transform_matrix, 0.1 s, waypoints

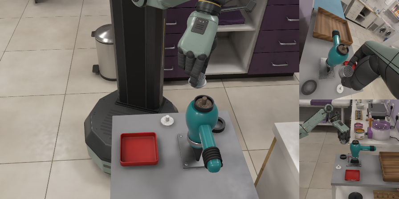R 480 399 219, 0 0 -100, 99 -16 0, 21, tips 19 27 148, 20 82 150, 8 52 81, -14 49 72. Base. Camera 1144 485 747, -69 -23 -68, -32 95 0
matrix: 0.162 0.987 0.002 0.480 0.987 -0.162 0.005 0.399 0.005 0.001 -1.000 0.219; gripper: 0.021; thumb: 0.019 0.027 0.148; index: 0.020 0.082 0.150; middle: 0.008 0.052 0.081; ring: -0.014 0.049 0.072
base: 0.000 0.000 0.000

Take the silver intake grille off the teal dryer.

matrix: 0.379 0.925 0.004 0.465 0.925 -0.379 -0.004 0.392 -0.002 0.006 -1.000 0.165; gripper: 0.007; thumb: 0.020 0.038 0.146; index: 0.021 0.073 0.147; middle: 0.008 0.052 0.077; ring: -0.014 0.050 0.069
